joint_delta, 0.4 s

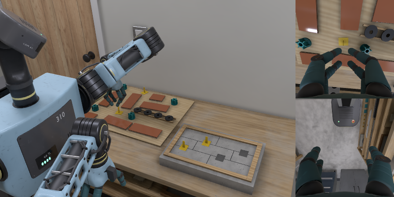R joints 91 24 -80 128 98 -98 15, 283 -20 212, 0 0 -100, 0 100 0, 112, tips 19 -66 131, 19 66 131, -19 66 131, -19 -66 131. L joints 127 56 82 114 -100 -61 20, -85 560 91, 1 -1 -100, 99 15 1, 14, tips 19 15 131, 19 -15 131, -19 -15 131, -19 15 131. Torso joints 749. Base. Camera 676 -406 832, -44 73 -52, 88 47 -7

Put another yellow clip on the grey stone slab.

R500499500500500500500500 L502517511492513519496500t500500500i500500500m500501500r500500500
